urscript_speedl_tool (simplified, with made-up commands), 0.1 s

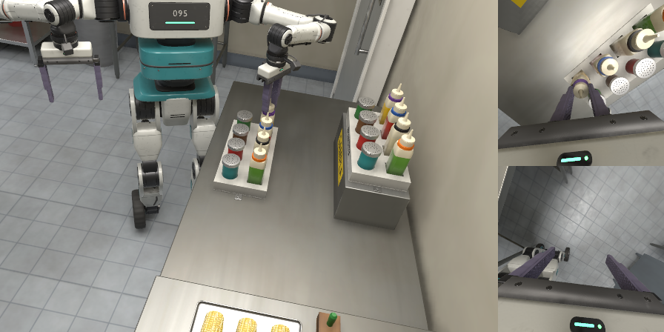R -450 723 1081, 0 100 0, -97 0 -26, 128. L 158 783 1218, 1 100 0, -65 1 -76, 36. Base. Camera 1780, 7 66 75, 99 -11 0

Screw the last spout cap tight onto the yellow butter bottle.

right: speedl(in_tool([0.000, 0.000, 0.000, 0.00, 0.00, 0.00]), a=5)
right: rq_move(0)
left: speedl(in_tool([-0.004, -0.002, 0.004, -0.04, 0.03, 2.21]), a=5)
left: rq_move(204)
set_base([0.000, 0.000, 0.00])
